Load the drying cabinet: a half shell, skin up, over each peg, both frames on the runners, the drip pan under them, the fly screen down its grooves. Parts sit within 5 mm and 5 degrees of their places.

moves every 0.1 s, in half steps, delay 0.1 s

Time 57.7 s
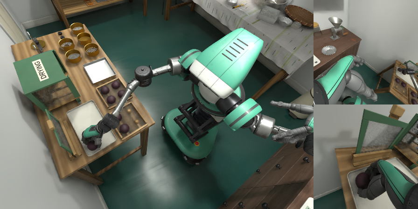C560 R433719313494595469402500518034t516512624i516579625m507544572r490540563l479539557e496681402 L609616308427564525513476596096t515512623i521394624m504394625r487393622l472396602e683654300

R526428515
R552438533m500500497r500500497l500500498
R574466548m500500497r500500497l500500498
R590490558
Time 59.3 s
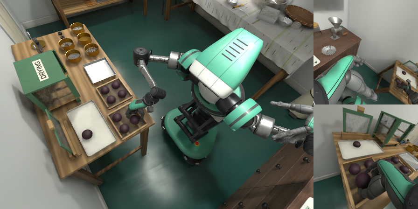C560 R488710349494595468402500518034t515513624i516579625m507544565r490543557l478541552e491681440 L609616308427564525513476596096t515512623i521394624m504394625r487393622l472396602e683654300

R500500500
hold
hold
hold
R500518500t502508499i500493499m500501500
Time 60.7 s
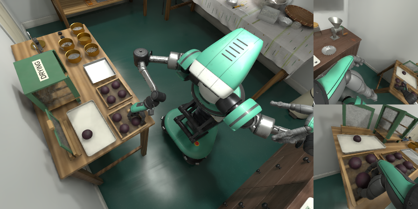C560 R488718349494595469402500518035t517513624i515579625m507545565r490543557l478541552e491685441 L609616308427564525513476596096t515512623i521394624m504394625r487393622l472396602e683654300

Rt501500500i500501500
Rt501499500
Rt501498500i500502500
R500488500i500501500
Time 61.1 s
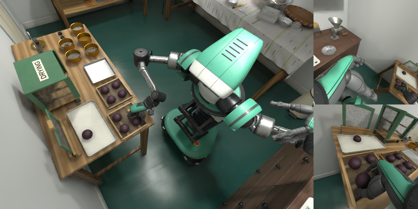C560 R488718349494595469402500518037t517511625i515581625m507545565r490543557l478541552e491684441 L609616308427564525513476596096t515512623i521394624m504394625r487393622l472396602e683654300

R500466500
R492446497t499500500m500499503r500499502l500499502
R477436492m500499505r500498504l500498503
R450448485m500500506r500500504l500499502
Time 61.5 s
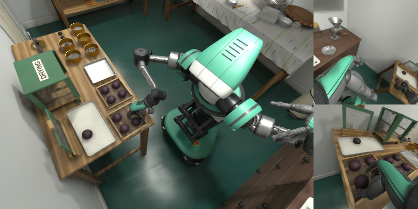C560 R487711349494595469402500518037t517510625i515582625m507544566r490542558l478541553e491681440 L609616308427564525513477596096t515512623i521394624m504394625r487393622l472396602e683654300

R420474475t499501500m500500506r500500504l501498503
R401496468i500501500r500501503l501498503
R393504466m500499503r500500502
R391504467r500500502l500500502
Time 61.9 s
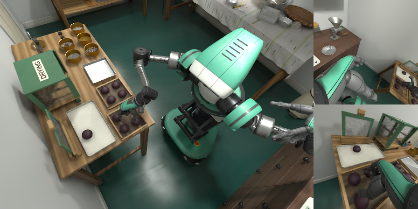C560 R469707343495595469402501518037t515511625i515582625m507544573r490542563l479538557e490680437 L609616308427564525513477596096t515512623i521394624m504394625r487393622l472396602e683654300

R391504467
R391504467r500499501
R391504465r500499501l500501501
R391504465
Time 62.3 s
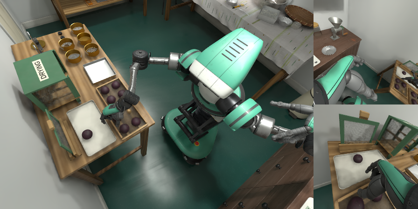C560 R447707336495595469402501518037t515511625i515582625m507543574r490541565l478539559e490680429 L609616308427564525513477596096t515512623i521394624m504394625r487393622l472396602e683654300

R393502466r500499501
R397502467
R405504470
R429504478
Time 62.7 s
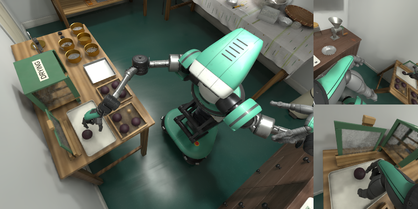C560 R429708330495595469402501518037t515511625i515582625m507543574r490540566l478539559e492678415 L609616308427564525513477596096t515512623i521394624m504394625r487393622l472396602e683654300

R463500490
hold
R500498500
hold
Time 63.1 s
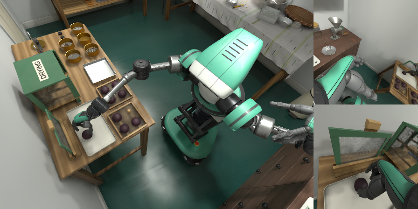C560 R422708328495595469402500518037t515511625i515582625m507543574r490540566l478539559e493678411 L609616308427564525513477596096t515512623i521394624m504394625r487393622l472396602e683654300

hold
hold
R502518501t499498500i500502501
R502534501
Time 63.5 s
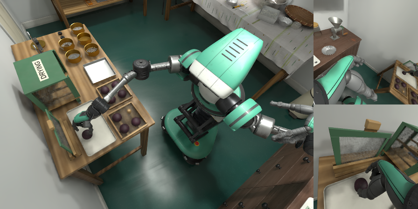C560 R422708327494595469402500518037t515511625i515582625m507543574r490540566l478539559e493678411 L609616308427564525513476596096t515512623i521394624m504394625r487393622l472396602e683654300

R501546503t500498500i500501500
R501542503
R501540503
R502534501
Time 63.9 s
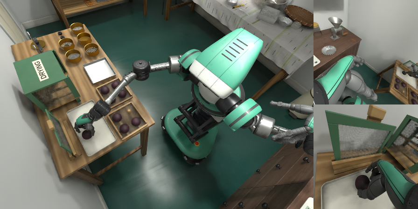C560 R422717328494595469402500518039t515509625i515584625m507543574r490540566l478539559e492682413 L609616308427564525513476596096t515512623i521394624m504394625r487393622l472396602e683654300

R500522500
hold
R501510498t499500500
hold
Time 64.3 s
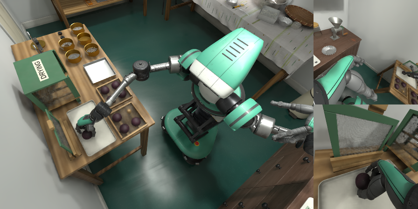C560 R422719328494595468402500518039t516509624i515584625m507543574r490540566l478539559e492683413 L609616308427564525513477596096t515512623i521394624m504394625r487393622l472396602e683654300

hold
Rt499505500i500495500
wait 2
Ri500495500
Ri500495500
Rt499500500i500495500
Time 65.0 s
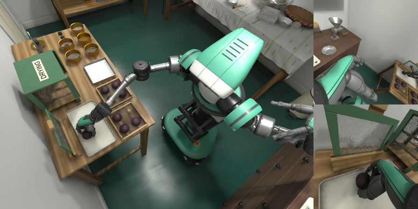C560 R422719328494595468402500518036t515510624i515578625m507543574r490540566l478539559e492683413 L609616308427564525513477596096t515512623i521394624m504394625r487393622l472396602e683654300

Ri500495500
Ri500495500
Ri500495500
Ri500495500
Ri500495500
Rt500502500i500498500
Rt500507500i501494499m500500499r500500499l501500499
Rt500509500i501493499m500500497r500500497l501500497
R501498498i501492499
R498476499m500500497r500500497
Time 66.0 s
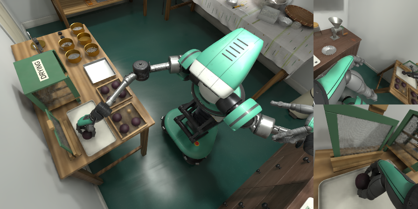C560 R423719328494595468402500518034t516511624i515575625m507543572r490540564l479539558e492683413 L609616308427564525513477596096t515512623i521394624m504394625r487393622l472396602e683654300

R507450504m500500497r500500497l500500498
R526428517
R551440536m500500497r500500497l500501498
R571466552
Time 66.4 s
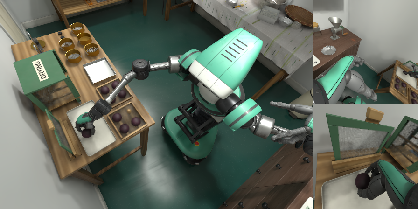C560 R427708331494595469402500518033t515511625i516575625m507543568r490540561l479540555e491679418 L609615308427564525513476596096t515512623i521394624m504394625r487393622l472396602e683654300

R586490563t501508499m500500497r500501498l500501498
R591498567
R593498568
R596498566m500501498r500501499l500501499
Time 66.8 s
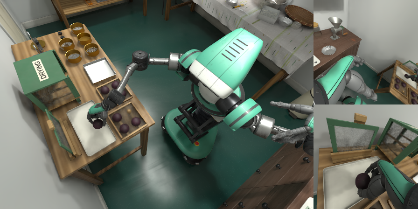C560 R442707342493595468402499518033t515511624i515576625m507543566r490541559l478541553e490680437 L608616308427564525513476596096t515512623i521394624m504394625r487393622l472396602e683654300

R596500566
R594500566
R590504564r499501499
R585510561
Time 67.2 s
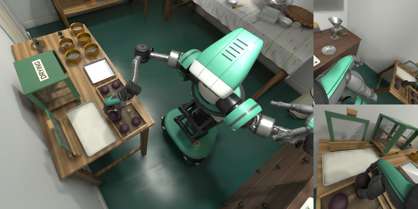C560 R460706355493595468402499518034t515511624i515576625m507544564r490541558l478541552e493680452 L609615308427564525513476596096t515512623i521394624m504394625r487393622l472396602e683654300

R575516553
R561518544
R543514529
R520508515
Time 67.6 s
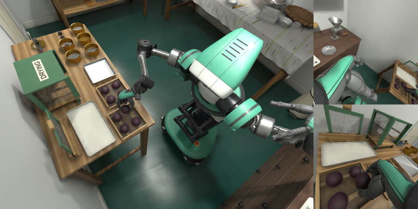C560 R475710366494595468402500518034t515511624i515576625m507544564r490542557l478542552e497681461 L609616308427564525513476596096t515512623i521394624m504394625r487393622l472396602e683654300

hold
R500500500
hold
R500502500
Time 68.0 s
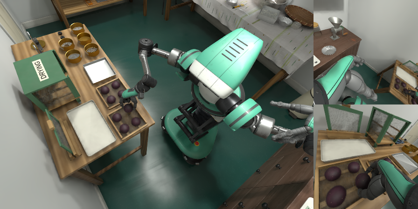C560 R476710367494595469402500518034t515511624i515576625m507544564r490542557l478542552e497681461 L609616308427564525513476596096t515512623i521394624m504394625r487393622l472396602e683654300

R498516499
R496532499
R498542499
R500538500
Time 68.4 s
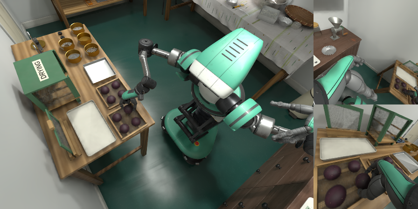C560 R475715366494595469402500518034t515511624i515576625m507544564r490542557l478542552e497683462 L609616308427564525513476596096t515512623i521394624m504394625r487393622l472396602e683654300

R500524500
hold
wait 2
Rt501504500i500496500
Rt501500500i500499500
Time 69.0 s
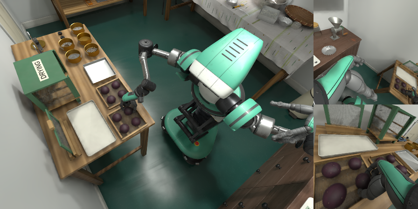C560 R475718366494595469402500518034t516511624i515576625m507544564r490542557l478542552e497684462 L609616308427564525513477596096t515512623i521394624m504394625r487393622l472396602e683654300

Rt500499500i500501500
Rt499498500i500502500
Rt499498500i500502500
Rt500498500i500502500
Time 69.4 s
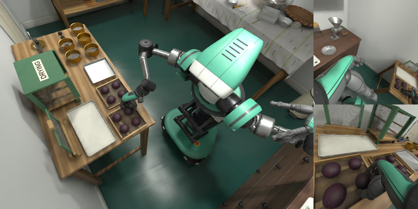C560 R475718366494595469402500518037t515509624i515578626m507544564r490542557l478542552e497684462 L609616308427564525513477596096t515512623i521394624m504394625r487393622l472396602e683654300

Rt500499500i500504500m500499503r500500502l500499502
Rt500502500m500500506r500500504l500498503
R502486501m500500506r500499504l500499502
R502464501m500500506l501498503
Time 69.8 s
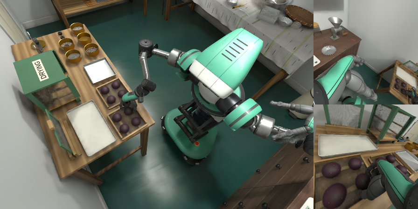C560 R475718366494595469402500518038t515510624i515582626m507544569r490542561l478540555e497684462 L609616308427564525513476596096t515512623i521394624m504394625r487393622l472396602e683654300

R504442495502496501500m500500505r500500502l501499503
R507432485503488503500t500501500r500500502l501499503e492474480
R513438473506480506500r500500502
R519456464509472510500r500500502l500500502
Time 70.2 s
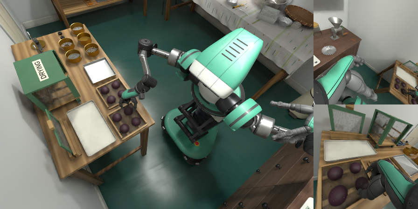C560 R476706364494595470401498511037t515511624i515582626m507544574r490541563l479539558e496679459 L609615308427564525513477596096t515512623i521394624m504394625r487393622l472396602e683654300

R522472461509468511500r500500502
R519480462507470511500
R513486473504478508500r500499501
R507494485
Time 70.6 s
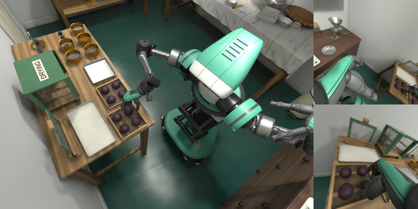C560 R480701356493596474401490490037t515511624i515582626m507544574r490541565l478539559e494678454 L609616308427564525513476596096t515512623i521394624m504394625r487393622l472396602e683654300

R503498497500496500500r500499501
hold
hold
Ri500501500
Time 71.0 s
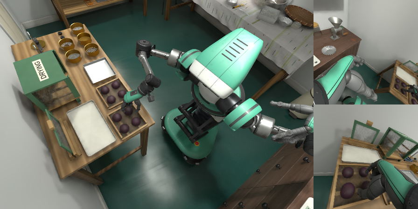C560 R481701356494596474401491490037t515511624i515582626m507544574r490540566l478539559e494678454 L609616308427564525513476596096t515512623i521394624m504394625r487393622l472396602e683654300

Rt500498500i501504500m499500504
Rt500491501i503512501m498505523
Rt500483500i505519500m498528544
Rt500480499i504518499m501551545
Rt500485498i503510498m504552529
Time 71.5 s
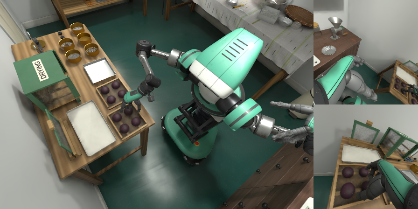C560 R481701356494596474401491490083t515492624i520603625m506578623r490540566l478539559e494678454 L609616308427564525513476596096t515512623i521394624m504394625r487393622l472396602e683654300

Ri504504499m500539508
Rm500519500
hold
R501500498502498501500t500502501i500497501m500497500
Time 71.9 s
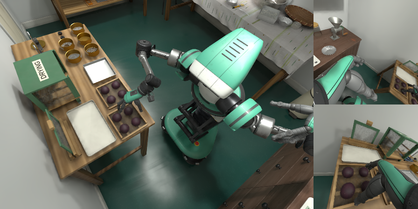C560 R481701356494596474401491490096t515488623i524605624m506605625r490540566l478539559e494678454 L609616308427564525513476596096t515512623i521394624m504394625r487393622l472396602e683654300

R506500487503490503500t500508501i500491501m500489500
R513500475506480506500t500511501i500488501m500488500
R519502464508472509500t500514501i500489500m500488500
R522502459509468511500i500490500m500488500
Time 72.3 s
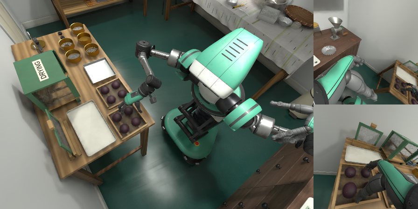C560 R483701352493597477403488478080t515498625i524593626m506593625r490540566l478539559e493678451 L609616308427564525513477596096t515512623i521394624m504394625r487393622l472396602e683654300

R525504458509466511500i500490500m500488500
R525502458509466511500t500503498i500489500m500488500
R523502457509466511500t500507499i500490500m500488500
R523502457507466511500t500510500i500489500m500488500
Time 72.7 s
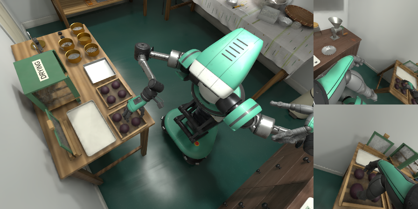C560 R488702343489598482414482453054t515508624i524579626m506576625r490540566l478539559e492678445 L609616308427564525513477596096t515512623i521394624m504394625r487393622l472396602e683654300

R523502457507466511500t500511500i500488500m500488500
R522502459509466511500t500511500i500488500m500495500
R521502463508468509500t500511500i500493500m500495500
R519502468506474508500t500511500i500496500
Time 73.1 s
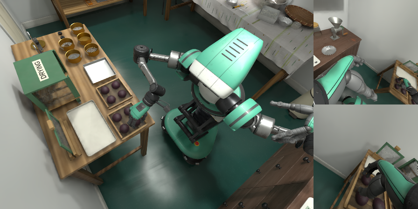C560 R492703335487598485428480434031t515521625i524567626m506567626r490540566l478539559e491678440 L609616308427564525513476596096t515512623i521394624m504394625r487393622l472396602e683654300

R511502480503484505500t500500499i500497499
Rt500504499i499496499m500496499r500500498l501501499
Rt500503500i500500499m500499500r501500500l501500500
R502498501500500500500t500504500i500499500m500499499r500500499
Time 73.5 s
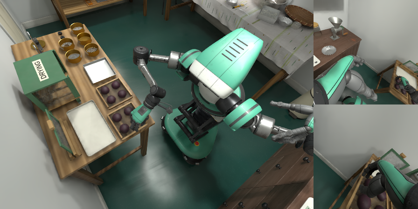C560 R493703333486598485432479430024t515525624i523563625m506564625r490540565l479539559e491678439 L609616308427564525513476596096t515512623i521394624m504394625r487393622l472396602e683654300

R502498501t500506499i500498500m500498499r500500498l500500498
Rt500499500i500502500m500501500r500500501l500500501 B500497499
Rt500503500i499500500m500499500r500500501l500501500 B498489495
Rt499499501i500502501m500502501l500500502 B495478489
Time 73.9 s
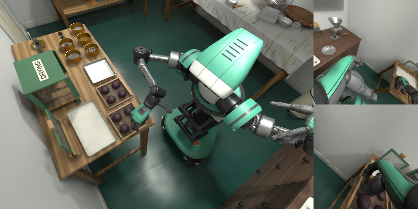C560 R493703335485598485432479430021t515528624i523564625m506564625r490540566l479539559e490678440 L608616308427563526514476596096t515512623i521394624m504394625r487393622l472396602e682654301

B492466483
Ri501501500 B489455479
Rm500501500 B488447475
R499500504 B486443473
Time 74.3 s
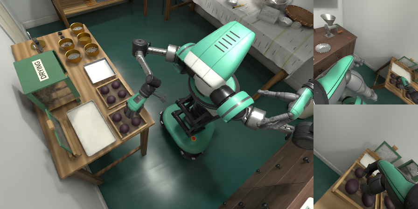C560 R483703358485598486428479434022t515528624i524565625m506565625r490540566l478539560e487678463 L597616325429563530519476595096t515512623i521394624m504394625r487393622l472396602e670654314

B486441471
B486442472
B487445473
B488451476
